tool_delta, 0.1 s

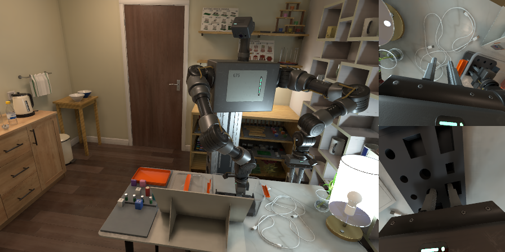R 297 812 1008, 0 100 0, 13 0 99, 28. L 523 605 906, -3 100 -9, -100 -3 5, 26. Base. Camera 838, 1 36 93, 100 -3 0

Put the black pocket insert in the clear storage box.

R500500501500500500505 B500500500
